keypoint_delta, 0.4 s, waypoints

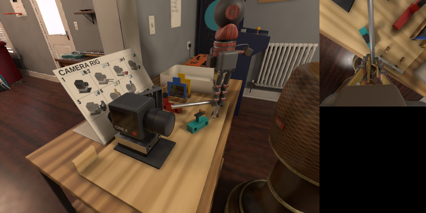R 196 275 509, 1 100 1, -14 -1 99, 13. Camera 394, -3 50 87, 100 6 0

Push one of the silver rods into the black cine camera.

R477504398484499504512500487
